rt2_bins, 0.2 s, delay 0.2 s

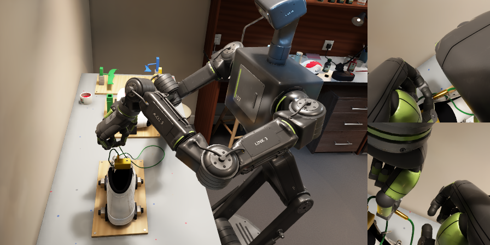R 540 -27 1050, 35 22 -91, 93 -21 31, 5, tips 18 32 107, 18 62 108, 6 44 74, -10 40 66, -22 39 59. L 554 35 1039, -16 5 -99, -98 14 16, 0, tips 17 -39 106, 19 -52 108, 7 -45 63, -10 -43 56, -22 -42 51. Base. Camera 655 782 1657, -33 -76 -56, -94 32 11

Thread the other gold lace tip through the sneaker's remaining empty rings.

0 131 140 125 134 126 125 240 128 128 128 128 128 128 128 128 128 128 128 128 128 128 128 128 128 128 128 128 128 255 128 128 128 128 128 128 128 128 128 128 128 128 128 128 128 128 128 128
